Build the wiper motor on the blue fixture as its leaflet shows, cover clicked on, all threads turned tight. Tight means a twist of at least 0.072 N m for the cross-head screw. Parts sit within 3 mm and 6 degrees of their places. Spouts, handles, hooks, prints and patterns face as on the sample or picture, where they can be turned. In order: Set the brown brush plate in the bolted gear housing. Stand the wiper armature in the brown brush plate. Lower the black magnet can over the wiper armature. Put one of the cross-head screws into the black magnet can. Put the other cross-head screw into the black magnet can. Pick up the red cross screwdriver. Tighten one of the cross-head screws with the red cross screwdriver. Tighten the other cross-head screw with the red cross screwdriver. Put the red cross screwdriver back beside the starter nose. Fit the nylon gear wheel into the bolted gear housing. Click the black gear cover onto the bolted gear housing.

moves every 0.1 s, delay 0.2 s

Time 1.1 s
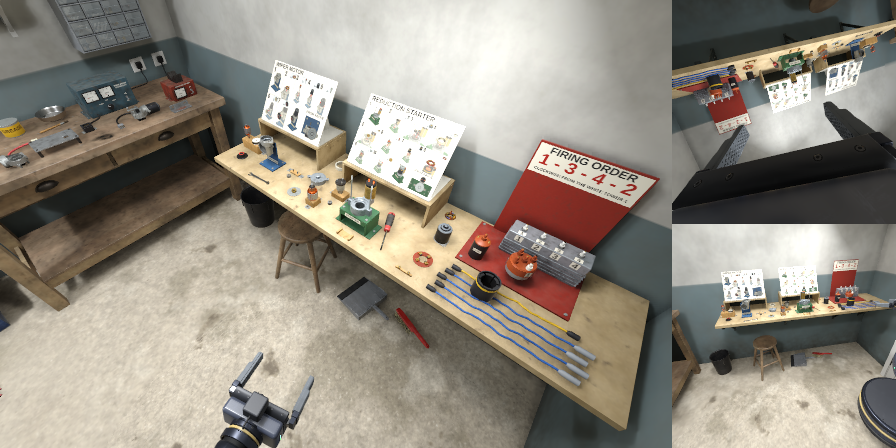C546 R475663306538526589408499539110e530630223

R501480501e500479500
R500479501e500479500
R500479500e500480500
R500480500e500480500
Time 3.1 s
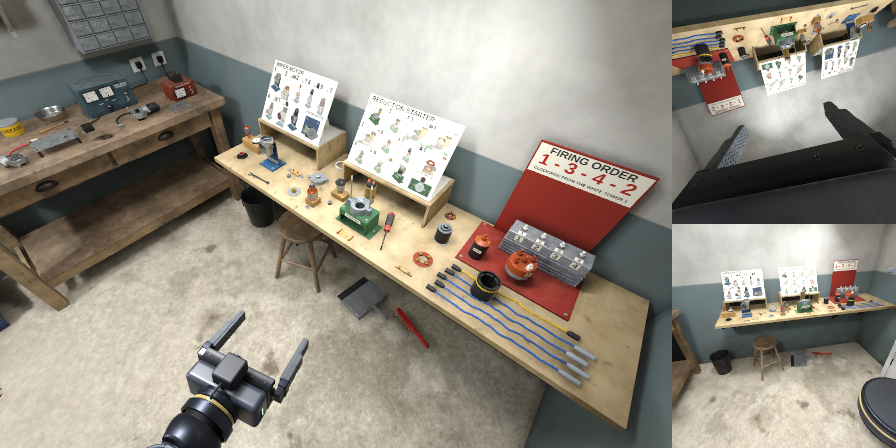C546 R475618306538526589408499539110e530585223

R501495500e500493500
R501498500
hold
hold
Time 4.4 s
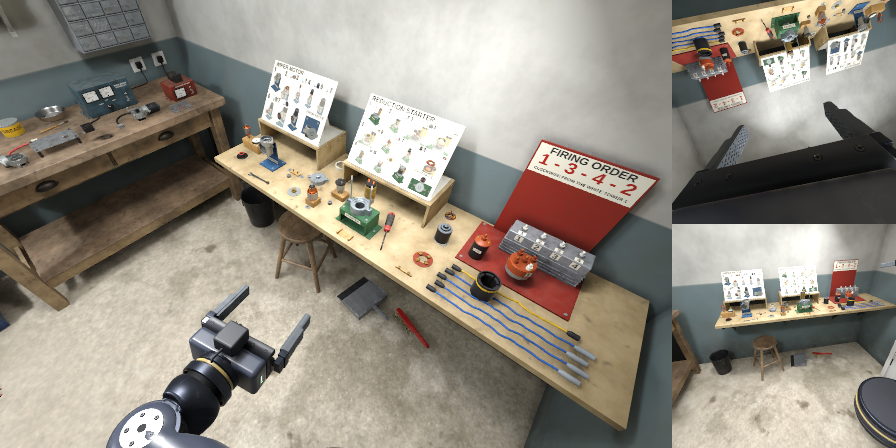C546 R477614319545526586412499547110e523581234

B553517449
B556517445
B560518442
B564519438
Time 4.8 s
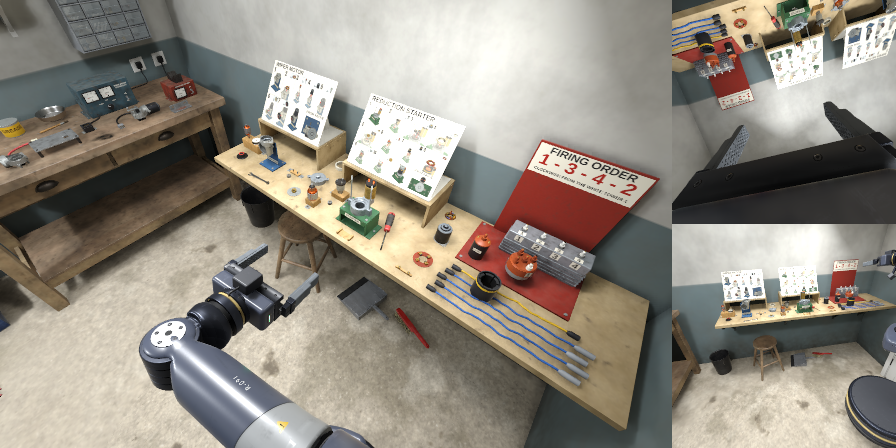C546 R481614343557526578419499559110e515581252

B567520436
B567520436
B568520436
B567520436
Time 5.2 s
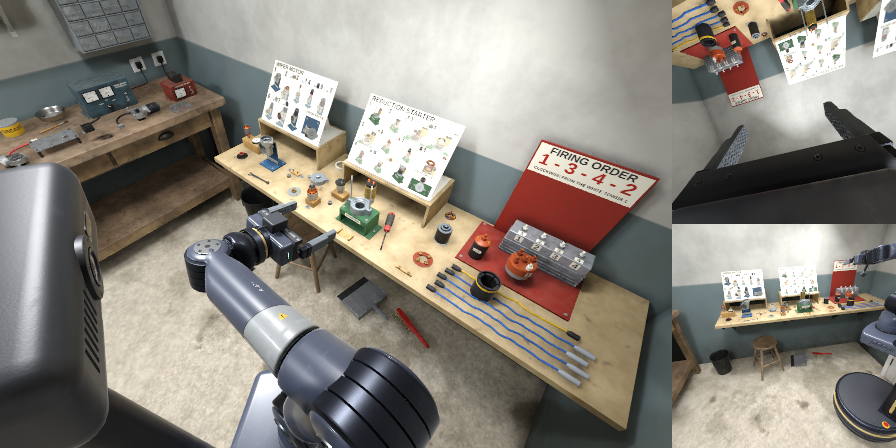C546 R493614372571526566432499573110e509581277

B565519437
B564519438
B561518442
B556517446
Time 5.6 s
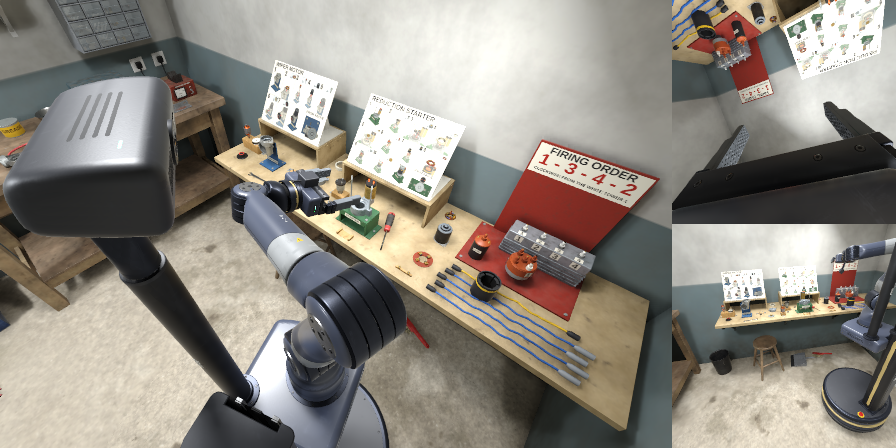C546 R511614399582526551448499585110e507581303

B552516450
B546515455
B541513460
B535511466
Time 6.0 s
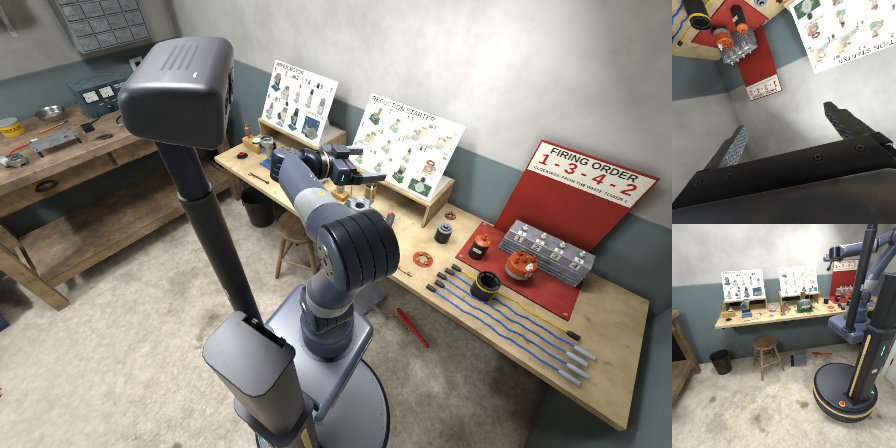C546 R527614417589526538460499592110e509581319

B529509473
B522508479
B513505486
B506502493
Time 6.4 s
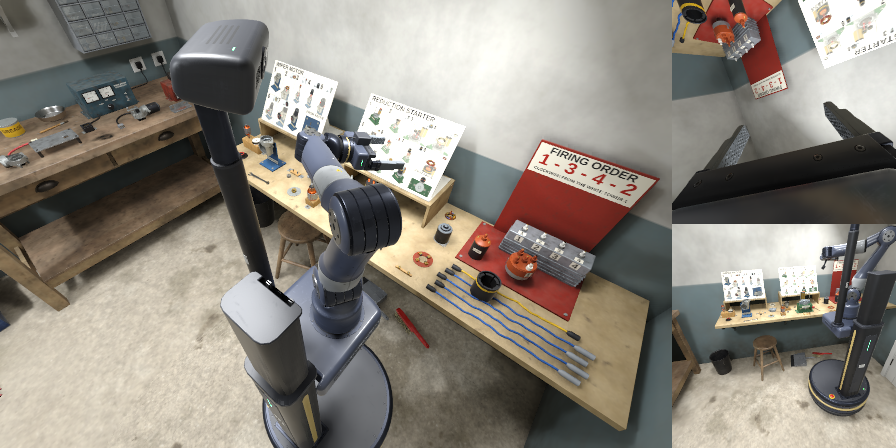C546 R542614429593526528471499596110e513581335

hold
hold
hold
hold
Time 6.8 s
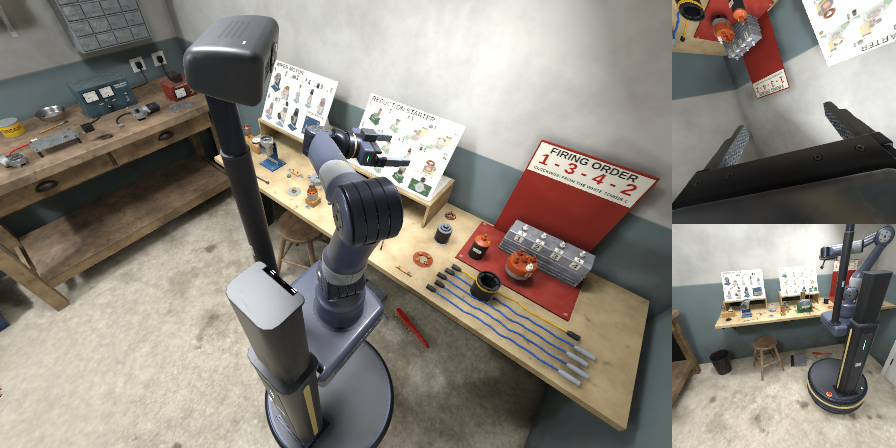C546 R544614430593526526473499596110e514581336

R505503501500501502488
R510507503500502504476
R517513507500503508500
R523519510500505512479
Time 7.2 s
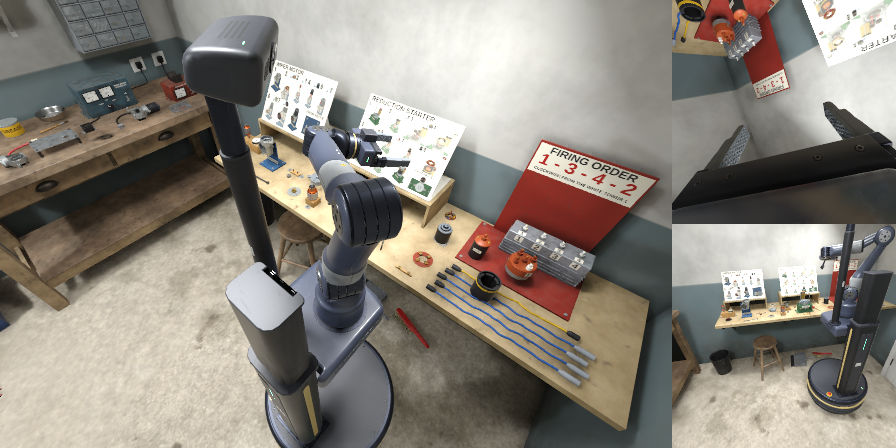C546 R546615431593528525474499597100e512580337

R531525512500506515500
R536530514501507516485
R539532516501508518500
R540533517502507518485
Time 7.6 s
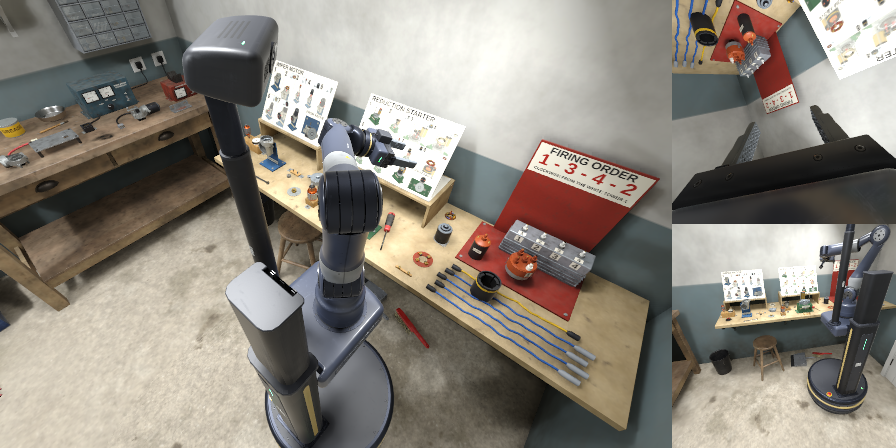C546 R557624435588545518483494598070e504578345

R542535517503507519500
R543535516503508519485
R543536517503507518500
R544538517504507519485
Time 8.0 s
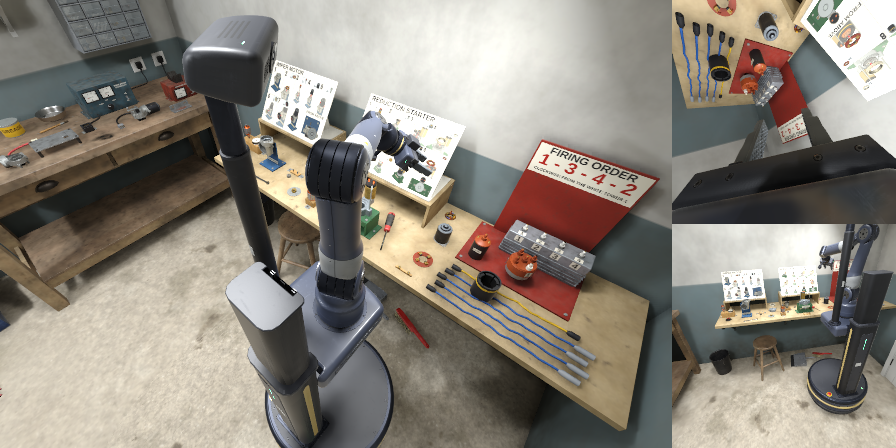C546 R574640443573567510497488599047e505575364

R544539516505506518500
R545539516506506517485
R544539516506506516500
R543539518507505516488
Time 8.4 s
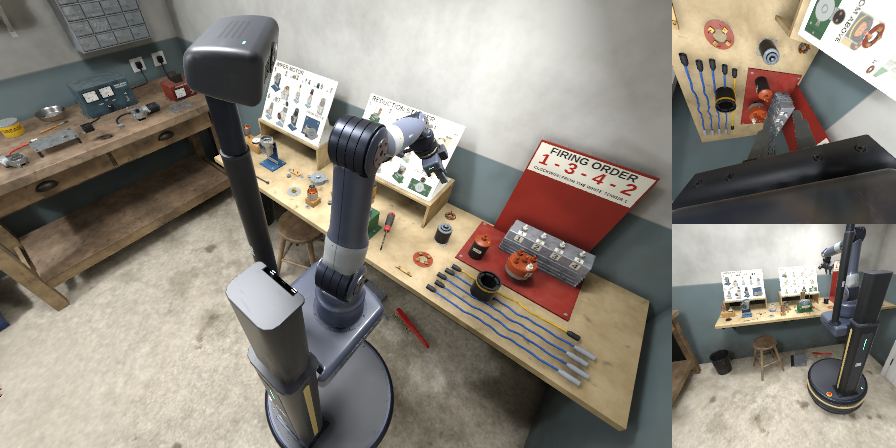C546 R593656451553584508511484598023e519578383

R538539521507504517500
R533539525507504517500
R527539528507502517500
R521540530507500517500
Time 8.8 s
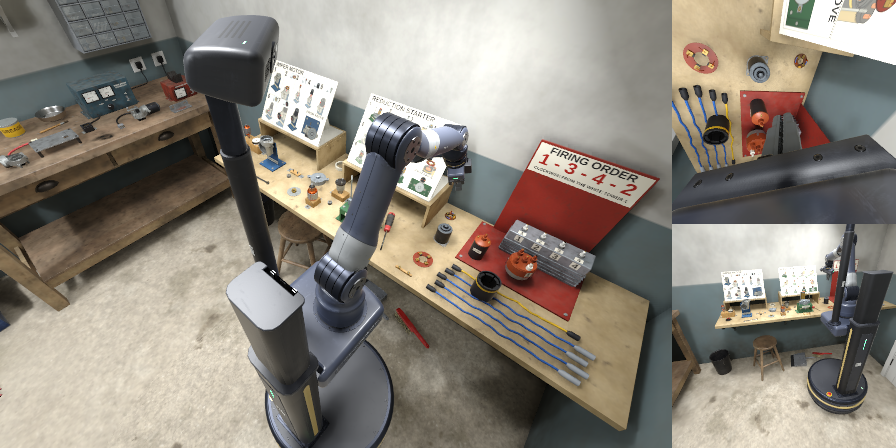C546 R610673460530594514524479595003e540589398

R514536527506499515500
R508530522505499512500
R503522514504499507500
R501514506503499503500
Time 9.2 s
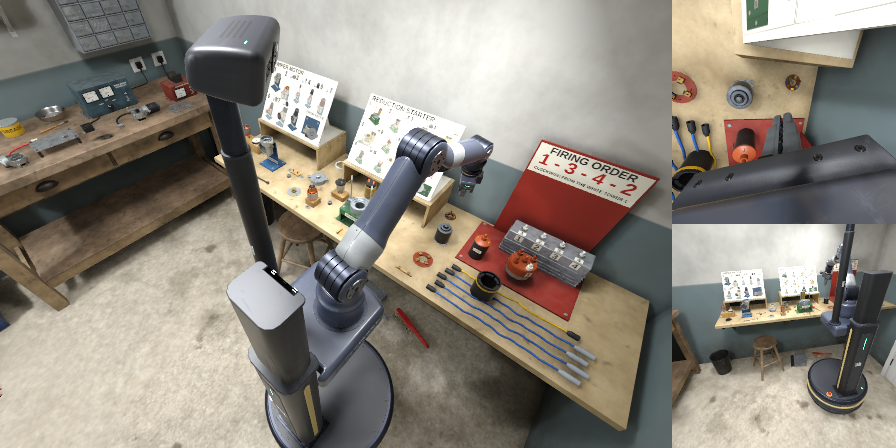C546 R619690473506597522529477593003e557605408

R499506502501500501500
R499501500
hold
hold
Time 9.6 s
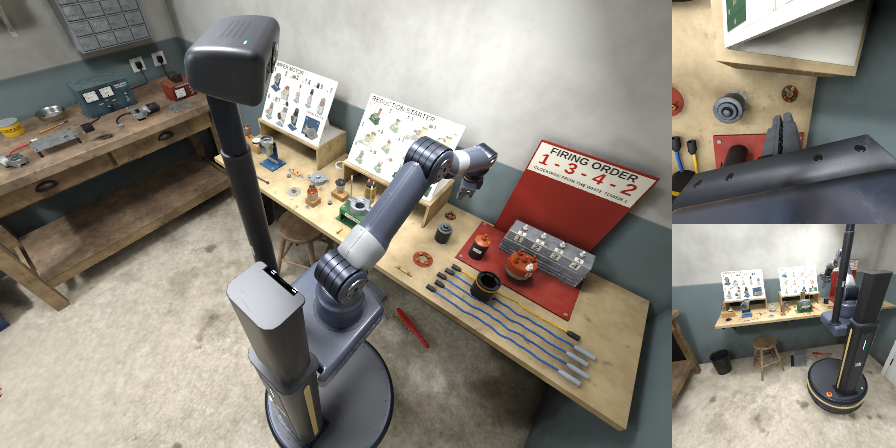C546 R619695476501597525530476592003e559608409

hold
hold
hold
R499499498
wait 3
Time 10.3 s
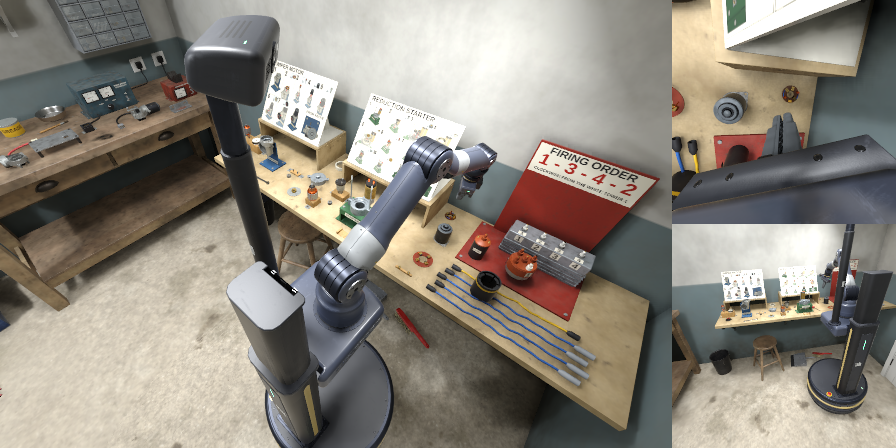C546 R619695476501597525530476592003e559607409

R502505502
R505513506500499500500
R508527512
R510539516501499500500
R508544516
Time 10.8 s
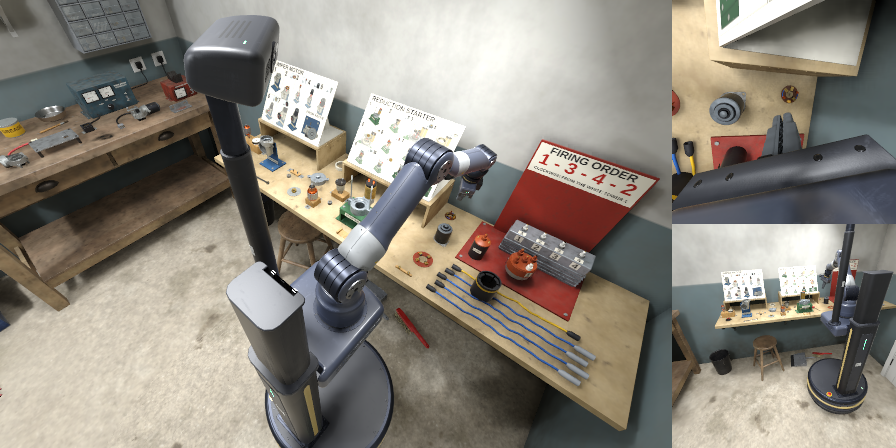C546 R621699478501597525529476592003e562613412

R505541513
R502530509
R501518505
R500508502
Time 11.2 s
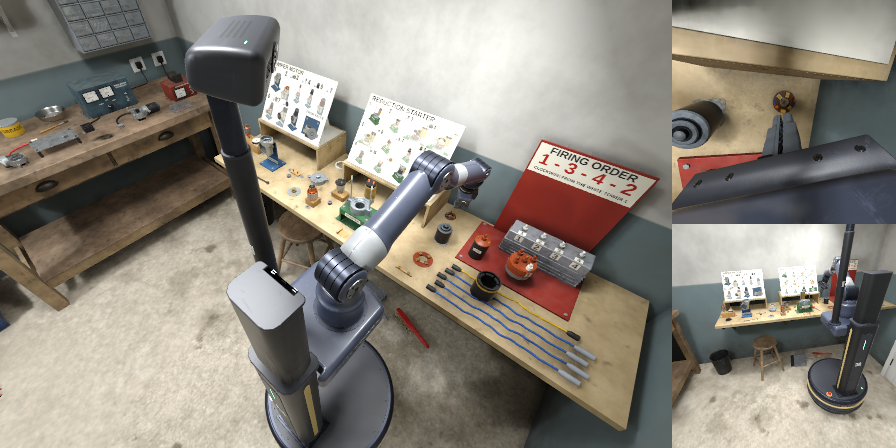C546 R624718485501597525529476593003e567626418

hold
R499499499
hold
hold
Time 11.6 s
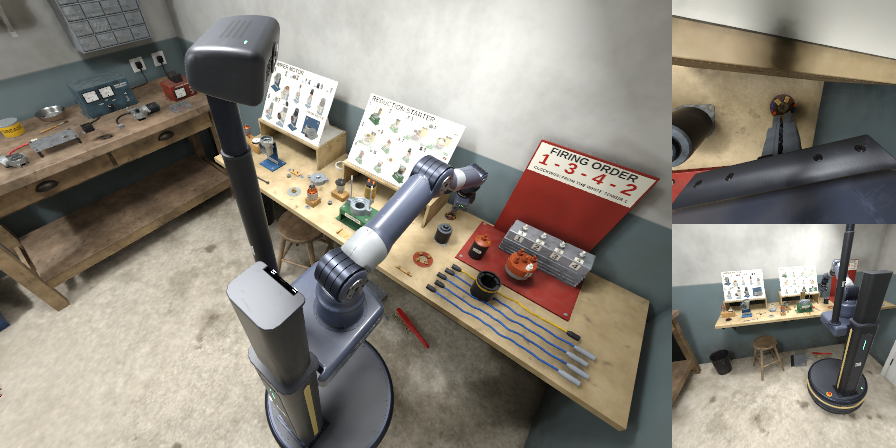C546 R624721486501597526529475592003e568628419

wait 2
R500502500
R500505501
R500511503
R501514505
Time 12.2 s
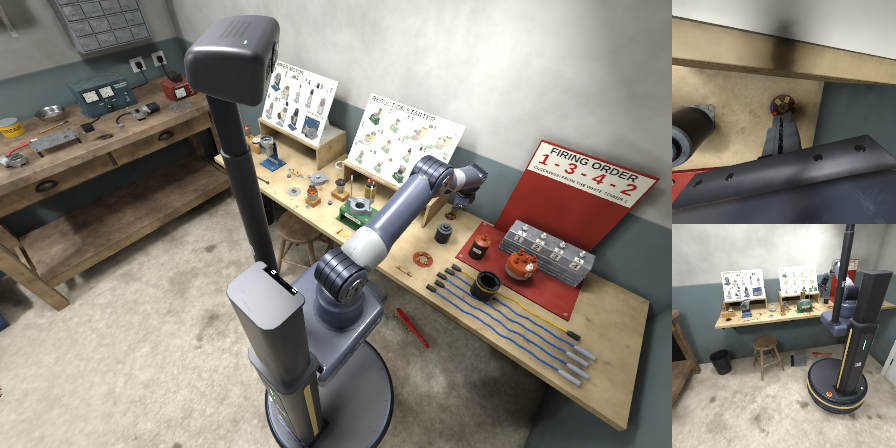C546 R624722486501597526529475592003e568629420

R500515505
R500514503
R500510502
R500506500499500500500
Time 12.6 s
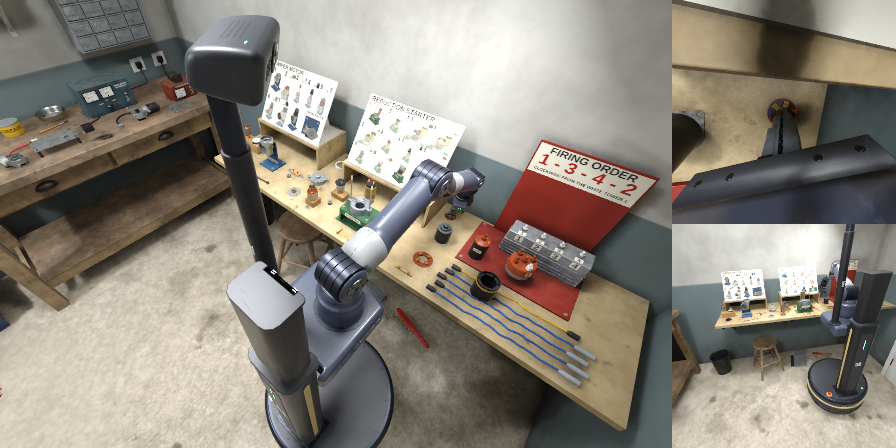C546 R624729488501597526529475592003e569634422

R499503498498500501500
R498501495496500501500
R497500493493500502500
R496500491491500503500
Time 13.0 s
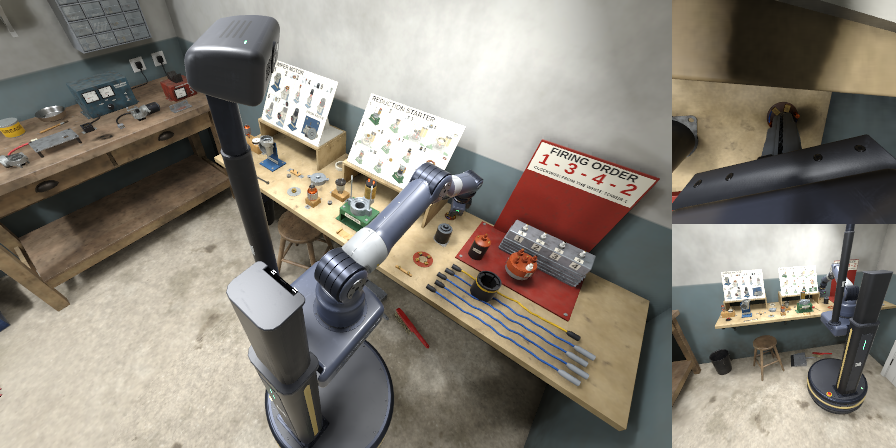C546 R624732488500597523529478593003e570636422

R497501489491500503500
R497501489491500503500
R497500491492500503500
R497500493493500502515
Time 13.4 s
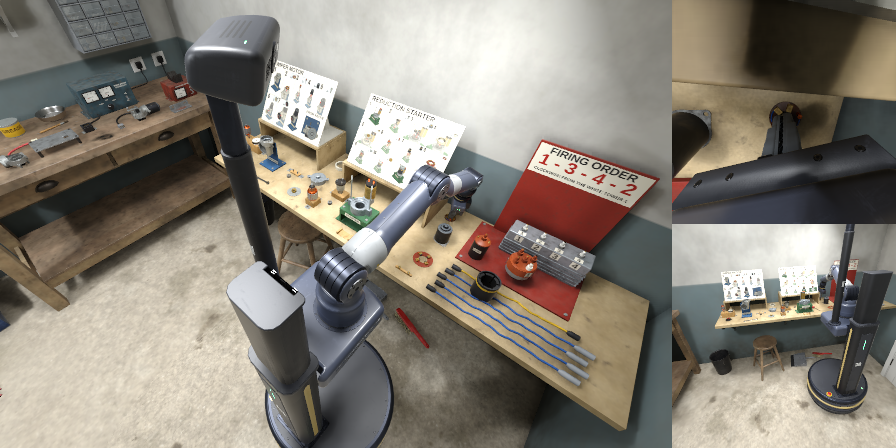C546 R623732485497599512530489595003e570639424

R498500495
hold
hold
hold
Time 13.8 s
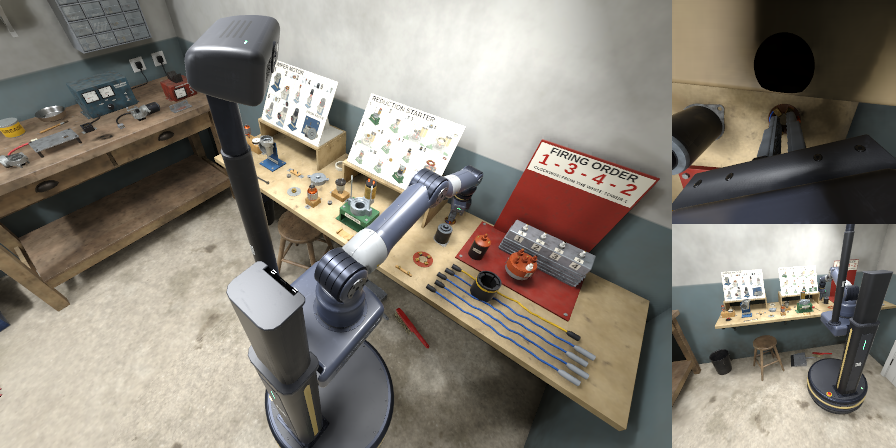C546 R622732482494600502530500596014e570643425

hold
R499493499
R499485499
R499475499
R498467497
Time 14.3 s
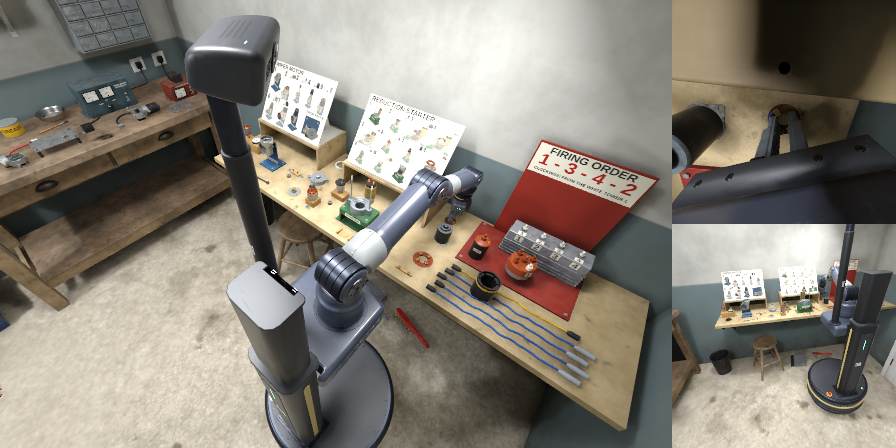C546 R622730482494600502530500596015e570641425

R493457491499502501500
R486451484499504502500
R478447479499506502500
R472450477498507501500
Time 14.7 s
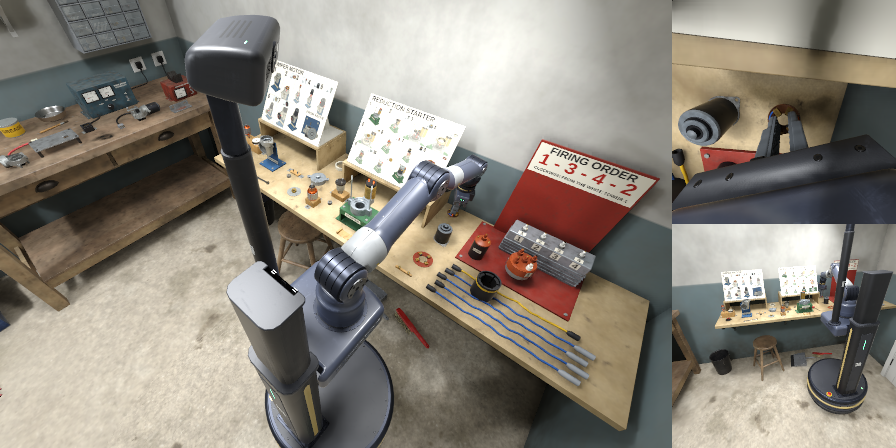C546 R620715479493600502532501595015e566627421

R464455479497507501500
R456458483497508502500
R449465490497509502500
R443470497497509501500
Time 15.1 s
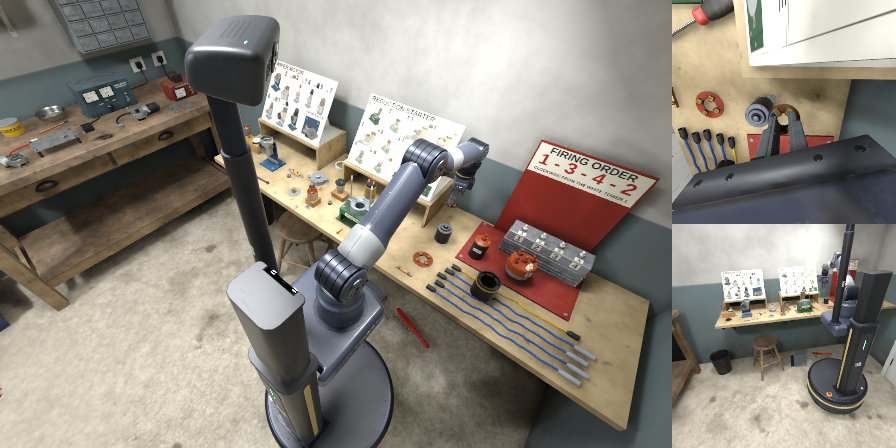C546 R607694470492600500541504591015e554605412

R440475505498509500500
R439478510499509500500
R438481514499508501500
R439482516500507500500
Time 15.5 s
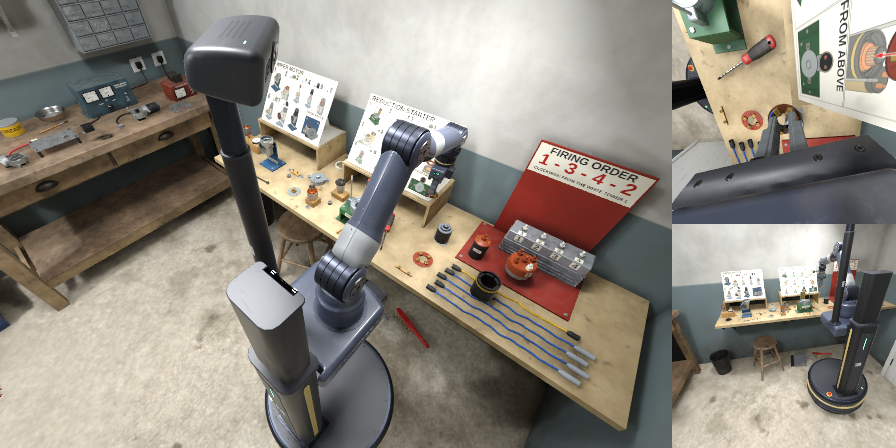C546 R582681470491600497553507584015e537593408

R440483517501507500500
R440483517502508500500
R439484518502508500500
R440485517502507499500
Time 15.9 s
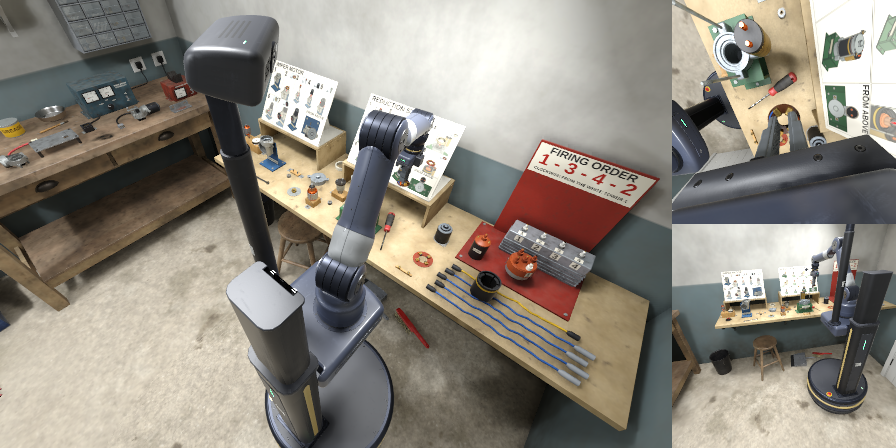C546 R555674477492600498563506577015e524587405

R440486517502507499500
R442485516502507500500
R449487514502507500500
R459490511502506500500
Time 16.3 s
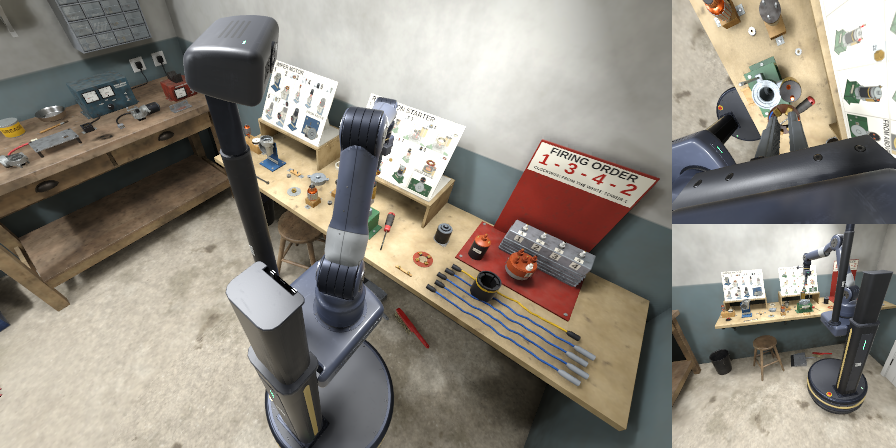C546 R528667484494600502571503570015e514585404

R471492508502504500500
R483495504
R493498501
hold
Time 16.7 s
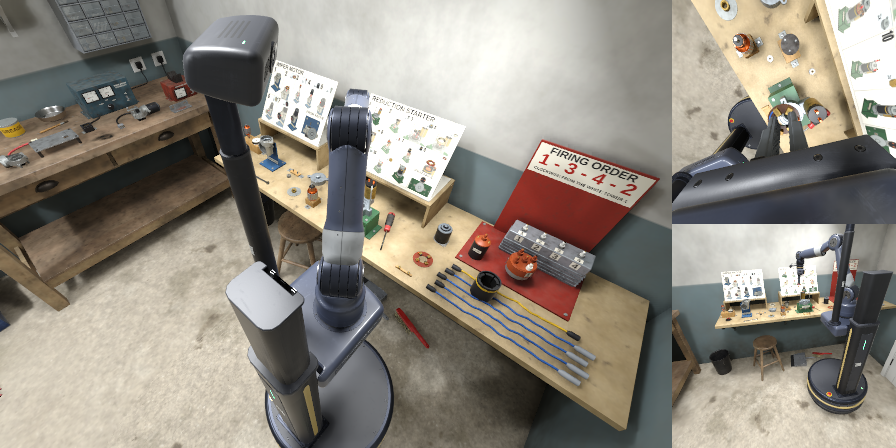C546 R512663489496600504577501564015e509584405

hold
hold
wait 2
R502499498
hold
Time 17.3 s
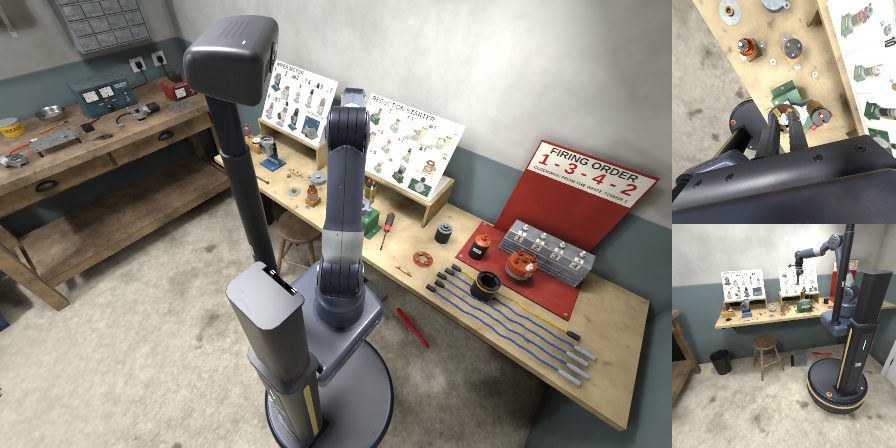C546 R511663489495600504577501564015e509584405

hold
hold
B500502500
B500508500
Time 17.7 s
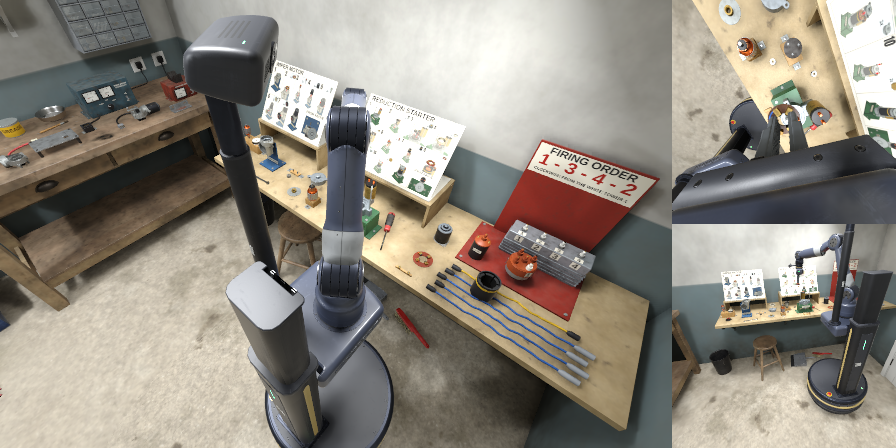C546 R511663489495600504577501564015e509584405

B499517501
B499527501
B499535501
B499543501
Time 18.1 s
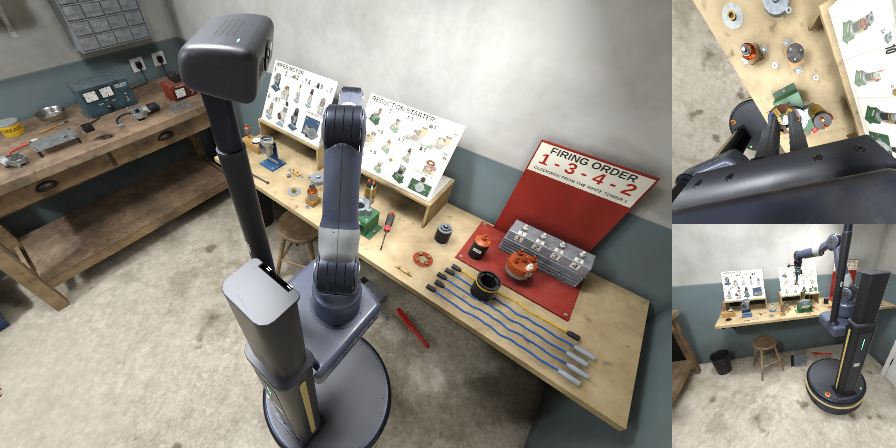C546 R506663493495600504576501565015e503584409

B498550502
B498555502
B498560502
B498563502
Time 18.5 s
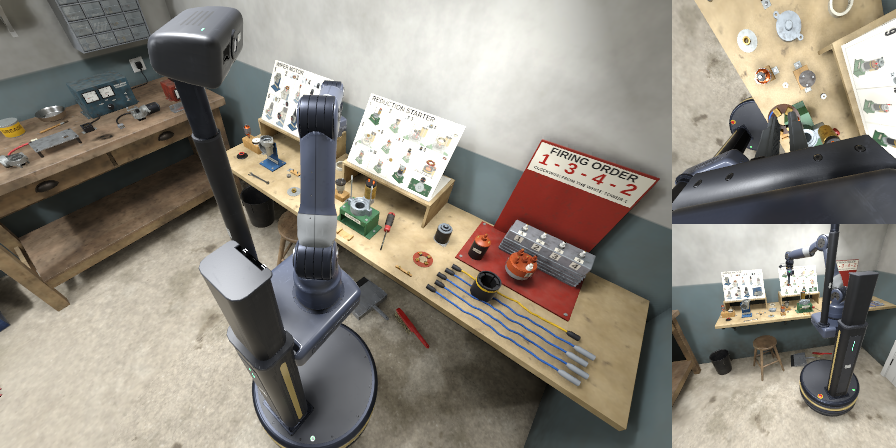C546 R489663507495600504576501565015e487584423

B498567503
B498569503
B498569503
B498568502
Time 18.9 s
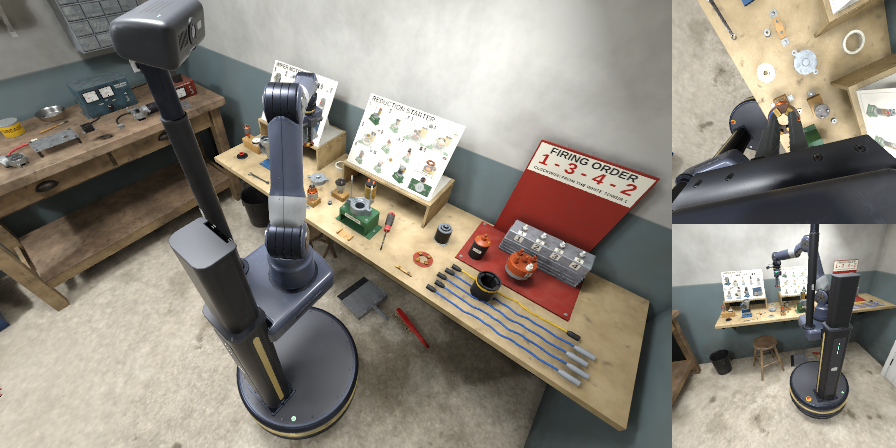C546 R465663526495600504576501566015e464584441

B498565502
B498562502
B498556502
B498551502
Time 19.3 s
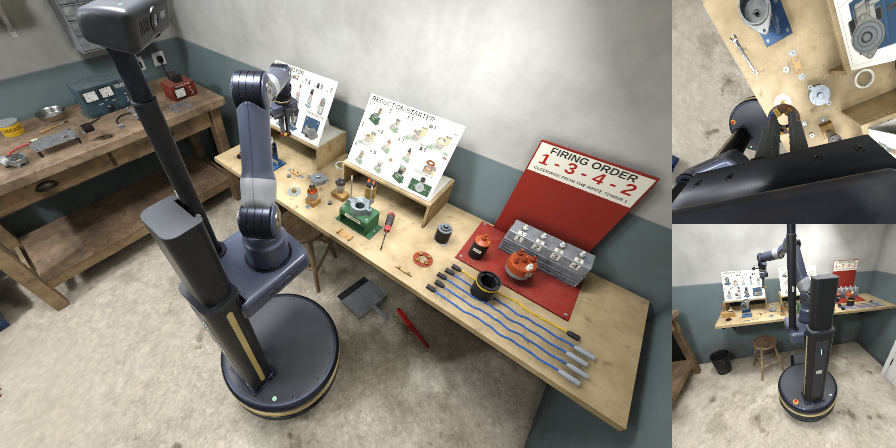C546 R442663544495600504575501566015e441584460

B498544502
B499536502
B499529501
B499520501
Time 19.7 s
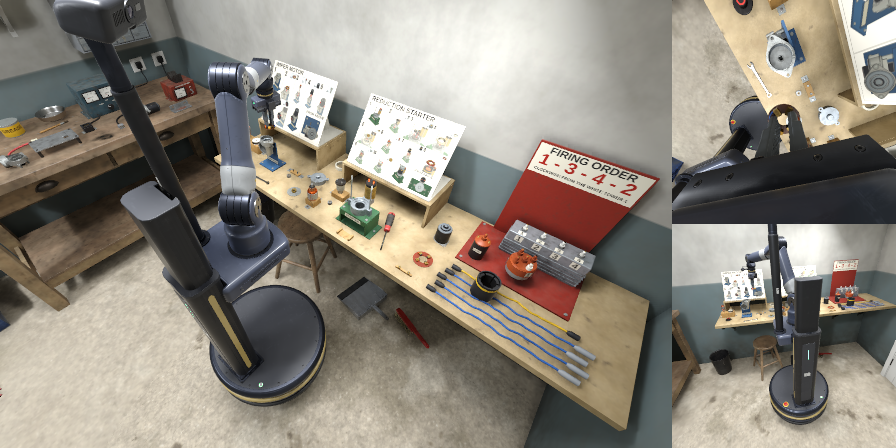C546 R425663557495600504575501566015e425584472

B500511500
hold
hold
hold
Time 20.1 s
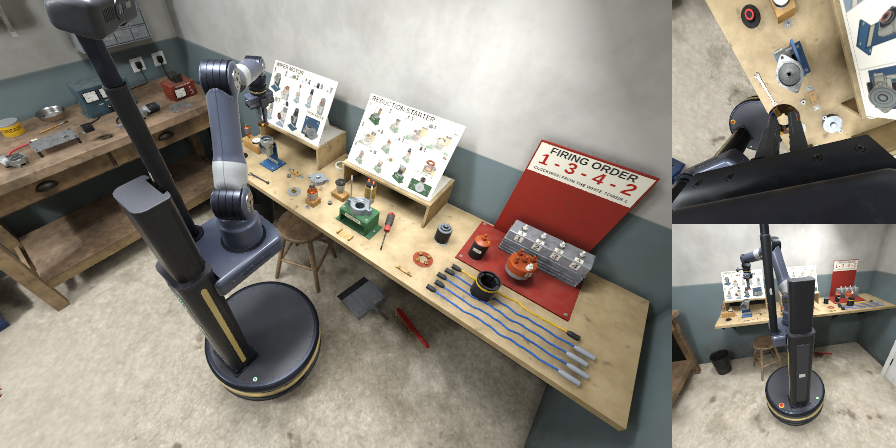C546 R421663560495600504575501567015e421584476

hold
hold
hold
R500503504
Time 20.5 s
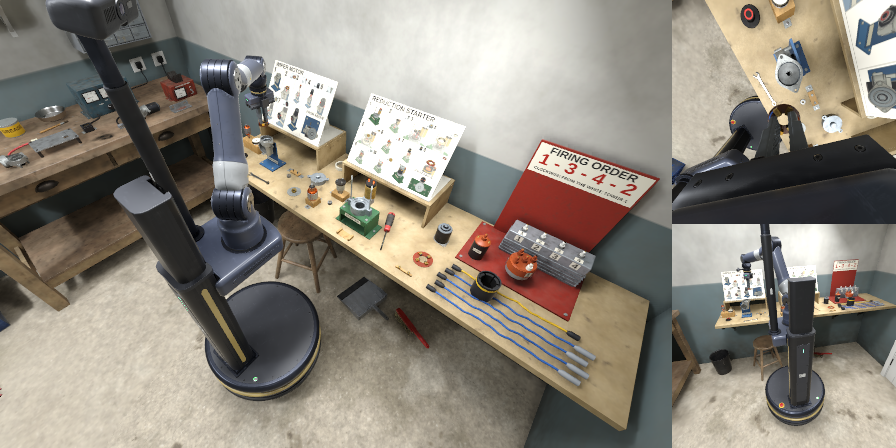C546 R421663560495600504575501567015e421584476

R498509511
R494519520
R492528526
R493534522
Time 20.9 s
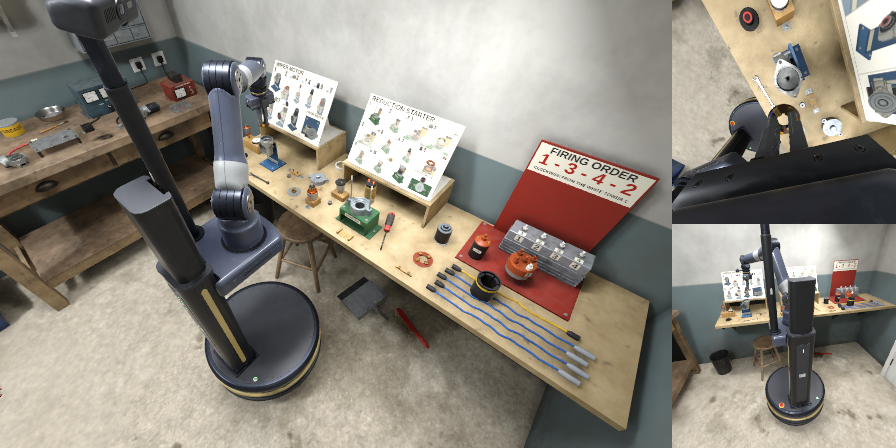C546 R419668566495600504575501567015e420587482

R495536514
R498528505
R500517500
R500507499
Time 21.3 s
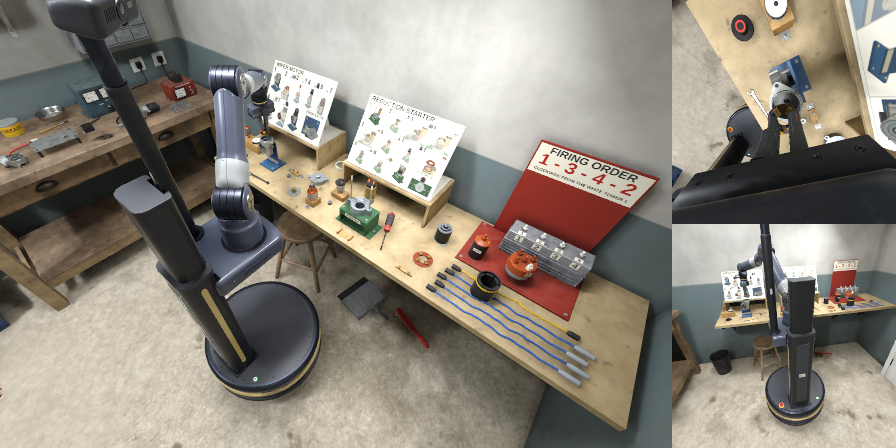C546 R417682573495600504575501566015e420594491

hold
hold
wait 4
R501502499
R500505499501499500500
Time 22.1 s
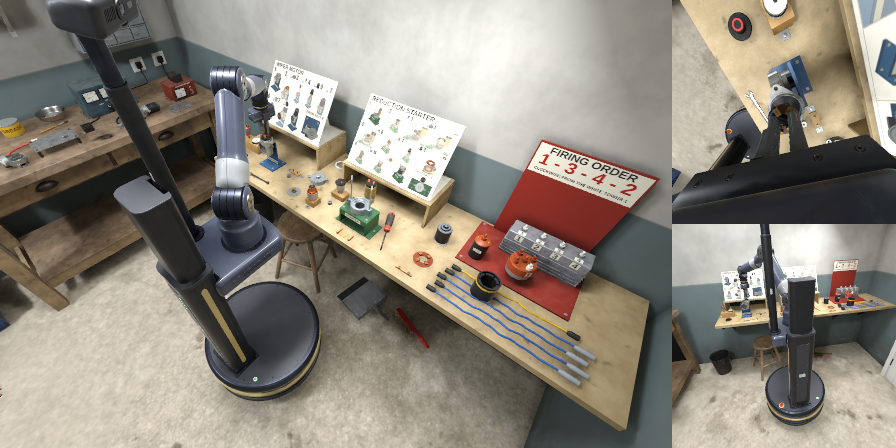C546 R417684573495600504575501566015e420594492

R500508499
R500510499501500499500
R500512499
R500512499
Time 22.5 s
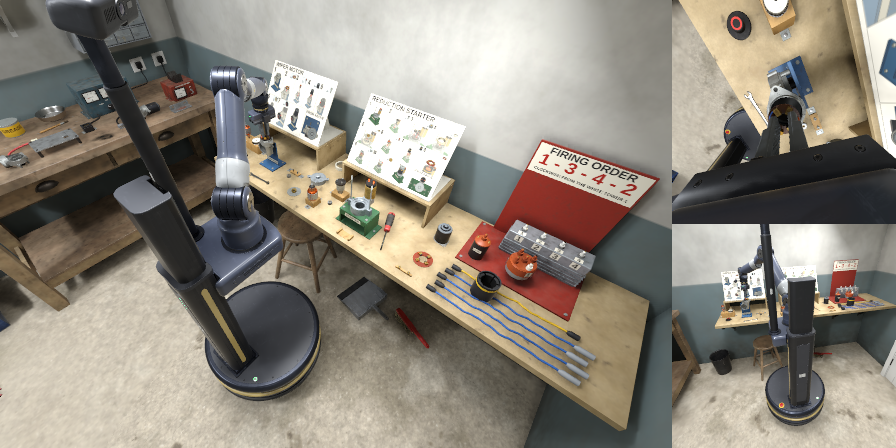C546 R417688573496600505574500567015e420595493

R500515499
R500520498
R500523498
R500525498
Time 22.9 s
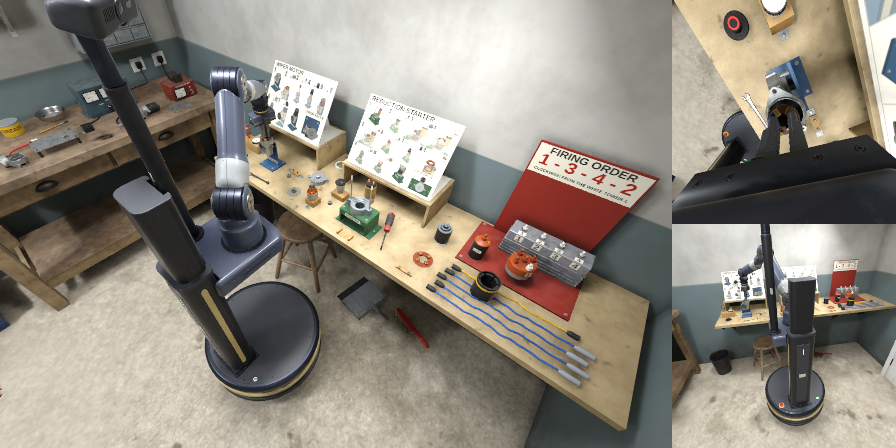C546 R417689573496600506574499567014e420595493

R500501501500500500500
hold
hold
hold
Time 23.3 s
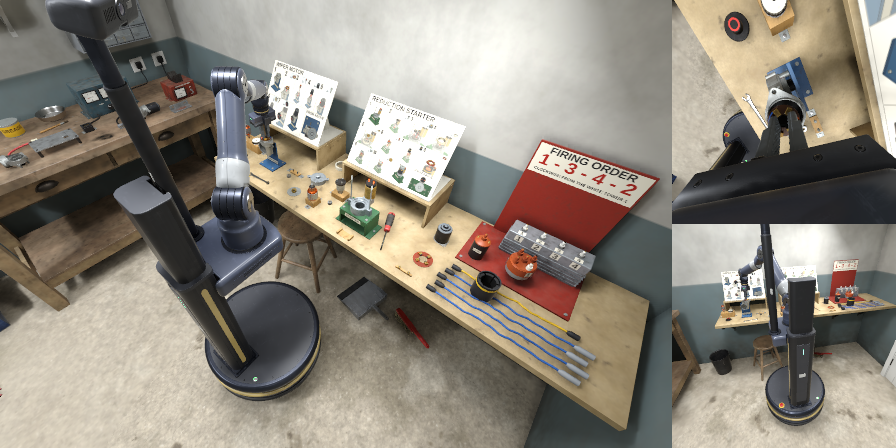C546 R417689574495600507575499567014e420595493

hold
R500499498
R500498498
R500496499502500500500
R500495501504500500500
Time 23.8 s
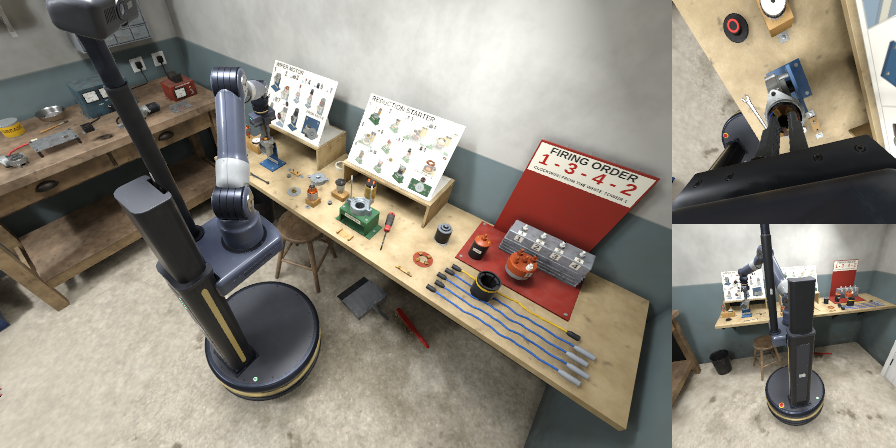C546 R417689574496600507575499567014e420595493

R501496501504500500500
R501497501504500500500
hold
hold
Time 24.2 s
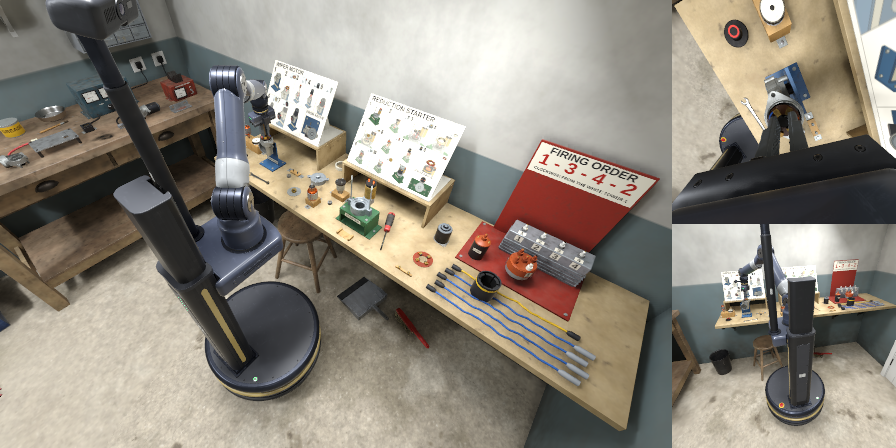C546 R417688575496599512575495566015e420593491

hold
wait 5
R501501498
R501503498500501500500
R501506499501502500500
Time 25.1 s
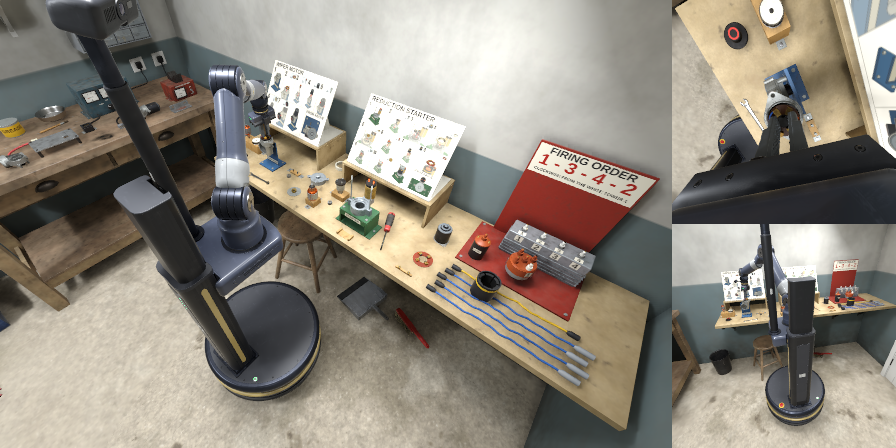C546 R417688575496599513575495566015e420593491

R500508499
R500509498
R501510498
R501509498
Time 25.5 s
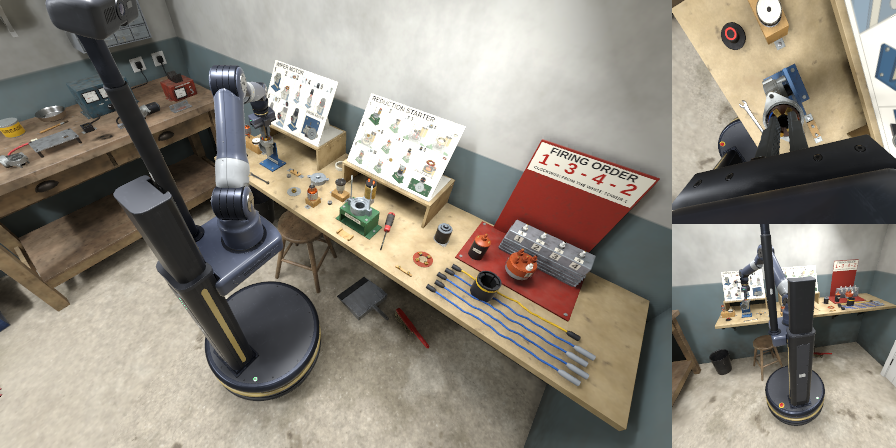C546 R417691575496599514576494565014e420594491

R500507499
R500505499
hold
hold
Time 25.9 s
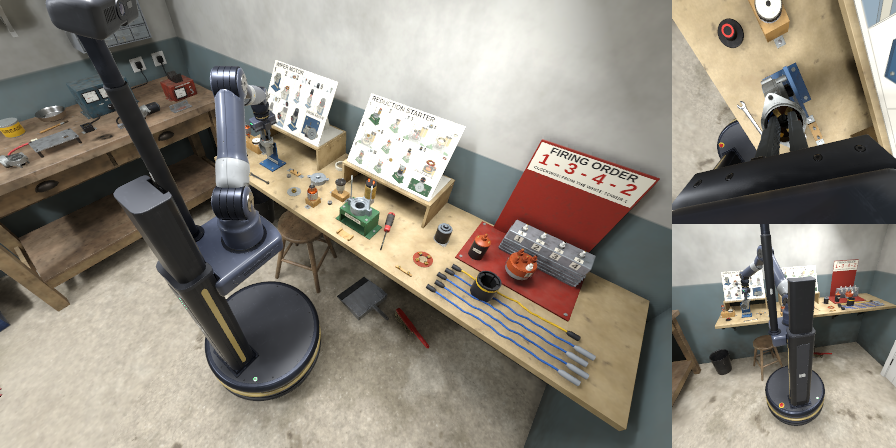C546 R417695575496599514576494565014e420595493

hold
R501500498499500500493
hold
R500500498500500500500
